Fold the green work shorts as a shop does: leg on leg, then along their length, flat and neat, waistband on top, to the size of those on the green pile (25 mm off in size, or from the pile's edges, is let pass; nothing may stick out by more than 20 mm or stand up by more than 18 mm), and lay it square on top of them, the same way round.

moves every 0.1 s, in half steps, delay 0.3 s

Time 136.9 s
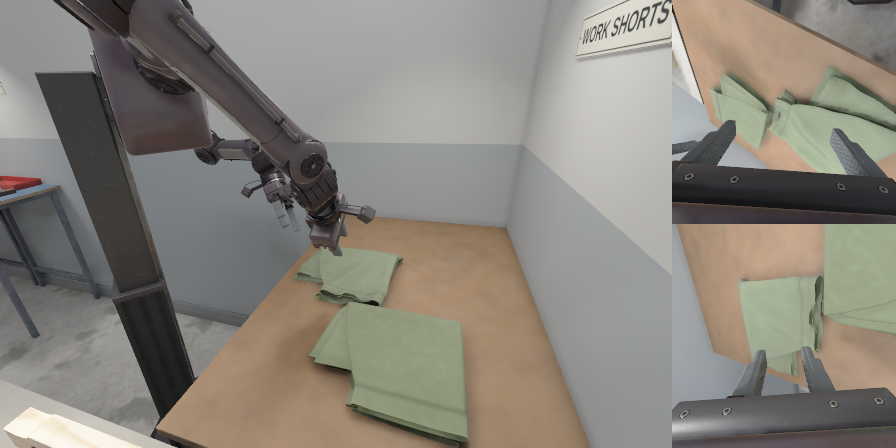C524 R499585408519581555474559423040e449474331 L465594451533579448513551585110e383550538

L491528543522496522500e569454511
L494524551523494520500e564452508
L498520558525494517500e556454504
L501514561524492515500e549456502
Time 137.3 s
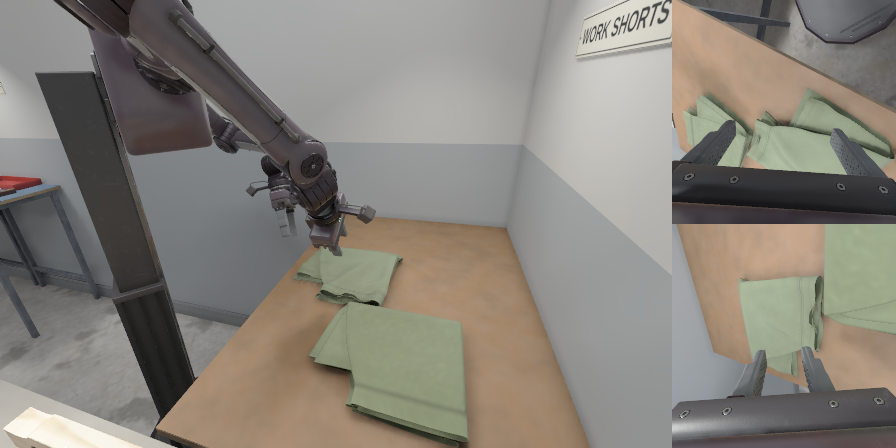C524 R499585408519581555474559423040e449474331 L463602456516590459504541591110e401541541

L501510559522490514500e540460501
L501506554520490510500e534466499
L503502547517492507500e527470499
L503498535512494504500e521476499
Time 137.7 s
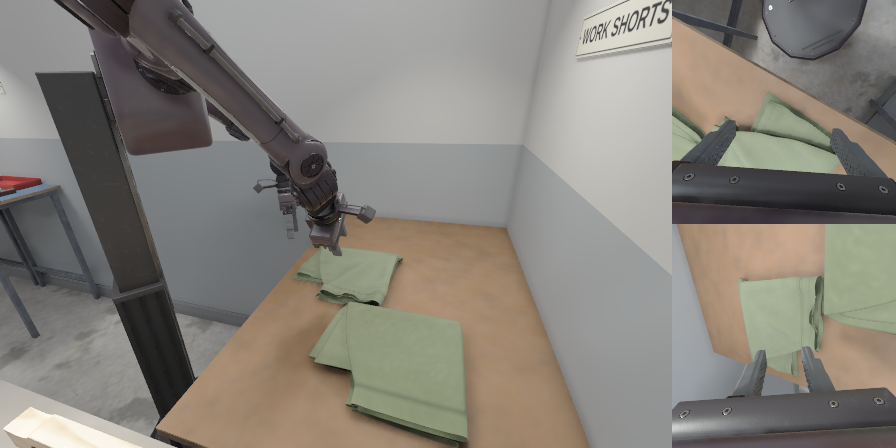C524 R499585408519581555474559423040e449474331 L463606469506597477494524597110e413531543

L501498523509496503500e515484499
L498500513
hold
hold
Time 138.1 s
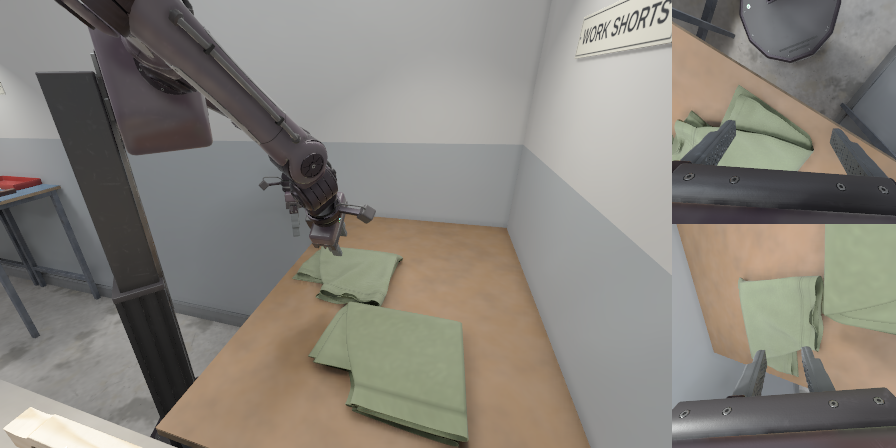C524 R499585408519581555474559423040e449474331 L464607477502599487488513598110e419524544

hold
hold
L496498501
hold
L497498503
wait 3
